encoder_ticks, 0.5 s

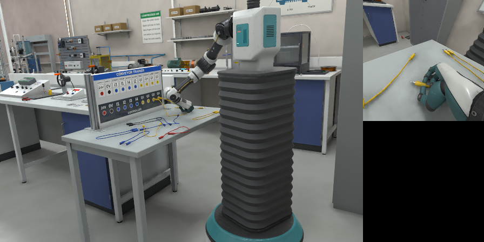R joints -22 51 64 51 -98 -152, -7 -639 775, -32 -37 -87, -77 64 0, 0, tips 18 36 105, 19 57 107, 6 45 63, -10 42 57, -21 40 52. Torso joints 432. Base. Camera 1200 1132 1256, -53 -81 -25, -83 56 -6
1799,2628,2774,2624,936,322,0,18,36,105,19,57,107,6,45,63,-10,42,57,-21,40,52,432,0,0,2048

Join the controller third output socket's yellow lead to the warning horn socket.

1745,2678,2836,2698,933,362,0,19,43,102,20,50,103,6,45,63,-11,43,56,-22,42,51,432,0,0,2048
